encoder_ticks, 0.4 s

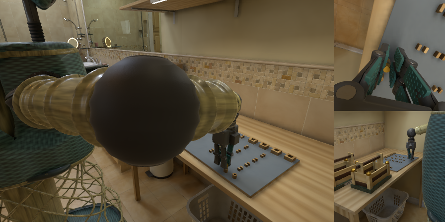R joints 116 63 53 115 -85 -73 -63, 652 -353 52, 0 0 -100, 94 35 0, 12. Torso joints 574. Base. Camera 283 -859 491, 27 89 -36, 95 -30 -3
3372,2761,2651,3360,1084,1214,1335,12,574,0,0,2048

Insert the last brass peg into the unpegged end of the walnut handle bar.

3380,2765,2665,3363,1094,1195,1334,0,574,0,0,2048
